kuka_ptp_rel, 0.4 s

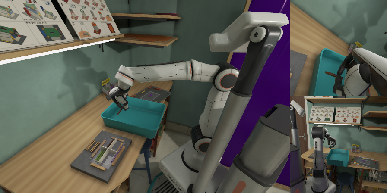R joints -47 -6 106 -57 77 23, 463 271 164, -2 -28 -96, 99 13 -6, 0, tips 24 54 154, 26 78 156, 9 64 89, -14 60 80, -31 59 72. Torso joints 316. Base. Camera -177 585 652, 69 -52 -49, -58 -81 4

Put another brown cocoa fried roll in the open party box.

PTP_REL {A1 -14.49, A2 4.63, A3 -1.10, A4 -4.84, A5 0.06, A6 -0.13}
